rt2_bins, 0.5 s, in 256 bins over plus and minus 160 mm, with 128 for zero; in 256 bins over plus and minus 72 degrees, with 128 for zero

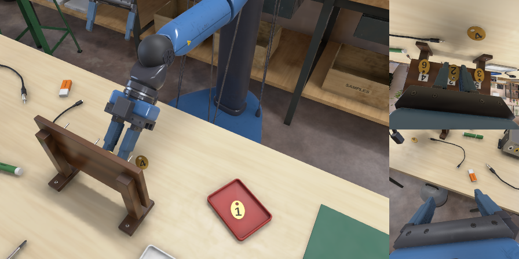R 491 -51 111, 66 26 -71, 57 -79 24, 94. L 742 256 68, 77 14 -62, -18 98 0, 27. Base. Camera 918 618 574, -50 -42 -76, -64 77 0

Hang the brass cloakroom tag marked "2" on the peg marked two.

0 128 128 128 128 128 128 0 133 128 126 128 128 128 192 128 128 128
